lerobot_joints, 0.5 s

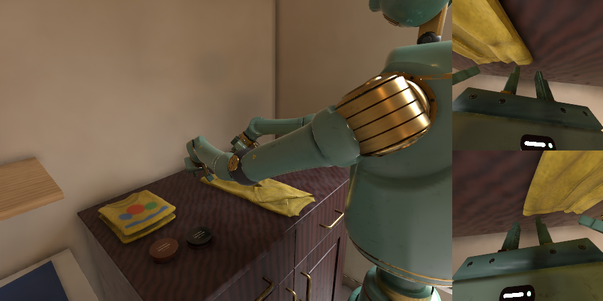R joints 64 -2 -33 29 57 -53 -5, 718 -68 38, 55 37 -75, -50 86 6, 32. L joints 60 3 -31 38 58 -57 -3, 714 98 39, 56 -37 -74, 50 86 -5, 31. Torso joints 403. Base. Camera -73 672 487, 69 -64 -35, -70 -72 -6
{"right_j1.pos": 63.8, "right_j2.pos": -1.9, "right_j3.pos": -33.1, "right_j4.pos": 28.7, "right_j5.pos": 57.0, "right_j6.pos": -53.0, "right_j7.pos": -4.8, "right_grip.pos": 29, "left_j1.pos": 59.7, "left_j2.pos": 3.0, "left_j3.pos": -31.5, "left_j4.pos": 38.1, "left_j5.pos": 57.6, "left_j6.pos": -57.3, "left_j7.pos": -3.3, "left_grip.pos": 29, "t1.pos": 403.2, "forward.pos": 0.0, "left.pos": 0.0, "turn_left.pos": 0.0}

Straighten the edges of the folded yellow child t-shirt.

{"right_j1.pos": 64.5, "right_j2.pos": -3.1, "right_j3.pos": -32.8, "right_j4.pos": 24.1, "right_j5.pos": 56.7, "right_j6.pos": -48.3, "right_j7.pos": -7.3, "right_grip.pos": 29, "left_j1.pos": 59.6, "left_j2.pos": 2.3, "left_j3.pos": -31.4, "left_j4.pos": 35.2, "left_j5.pos": 56.6, "left_j6.pos": -53.2, "left_j7.pos": -4.7, "left_grip.pos": 29, "t1.pos": 403.3, "forward.pos": -0.1, "left.pos": 0.0, "turn_left.pos": 0.0}
